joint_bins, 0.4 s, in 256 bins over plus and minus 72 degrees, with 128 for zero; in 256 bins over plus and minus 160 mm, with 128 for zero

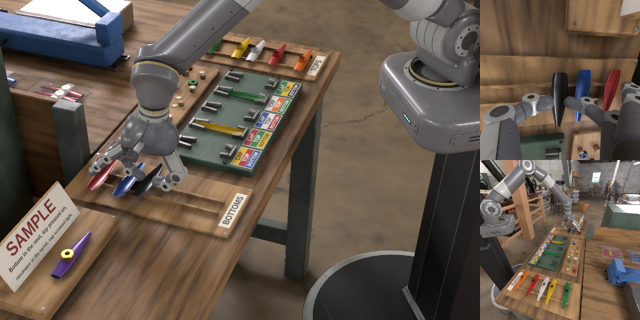R joints -15 46 -18 91 1 44 17, 694 7 17, 12 -8 -99, 81 -56 14, 16, tips 0 -22 157, 30 113 166, 0 17 159, -30 111 168. Torso joints 793. Base. Camera 790 1213 976, -19 -78 -60, -97 23 1

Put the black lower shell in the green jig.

143 110 136 148 123 122 96 21 128 129 128 128 127 129 128 128 128 128 127 128 128 128 128 128
